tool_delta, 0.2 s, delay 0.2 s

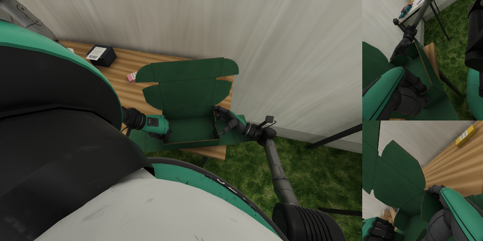R 124 523 289, -99 -2 -14, -15 12 98, 96, tips 21 -26 115, 21 119 116, 4 120 117, -13 121 113, -28 111 97. L -87 529 214, 5 100 1, -99 5 -11, 0, tips 15 -38 124, 21 -50 124, 2 -50 124, -13 -49 121, -27 -49 110. Base. Head 35 59. Camera 1368, -2 87 49, 100 3 0

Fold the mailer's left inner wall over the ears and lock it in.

R507496502496494500500t494501500i500499501m500499500r500499500l500500500 L500499500500500500500t504465481i498517491m503510494r502507496l500499500 B500500500 E500500
